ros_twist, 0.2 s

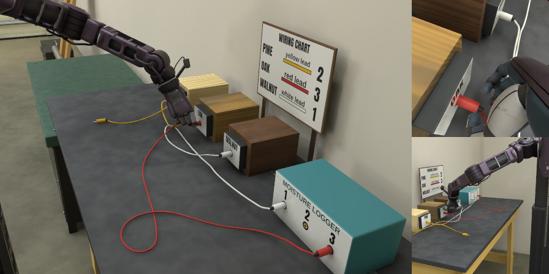R 51 -674 59, 25 -45 -86, -96 3 -29, 17, tips 14 19 91, 14 60 91, 5 36 62, -8 35 54, -18 34 48. Base. Camera -967 -229 586, 80 -39 -46, -43 -90 2

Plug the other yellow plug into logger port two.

twist: {linear: {x: 0.006, y: 0.102, z: 0.092}, angular: {x: 0.00, y: 0.00, z: 0.00}}
gripper: {position: 0.016}
thumb: {thumb_x: 0.000, thumb_y: 0.000, thumb_z: 0.000}
index: {index_x: 0.000, index_y: 0.000, index_z: 0.000}
middle: {middle_x: 0.000, middle_y: 0.000, middle_z: 0.000}
ring: {ring_x: 0.000, ring_y: 0.000, ring_z: 0.009}
little: {little_x: 0.000, little_y: -0.001, little_z: 0.001}
cmd_vel: {linear: {x: 0.000, y: 0.000}, angular: {z: 0.00}}
